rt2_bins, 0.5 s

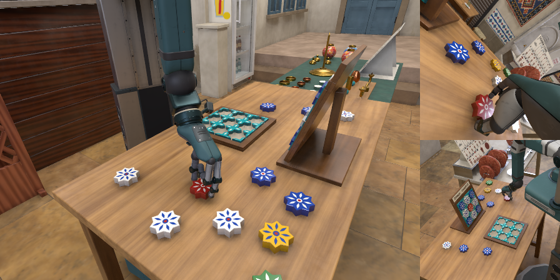R 544 -66 23, 3 -18 -98, 100 9 1, 37, tips 15 11 124, 15 83 126, 6 43 74. Base. Camera 954 -259 392, -77 41 -49, 48 87 -4

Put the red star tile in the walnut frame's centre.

0 128 128 128 128 128 128 215 129 134 127 129 120 127 128 128 128 128 128 128
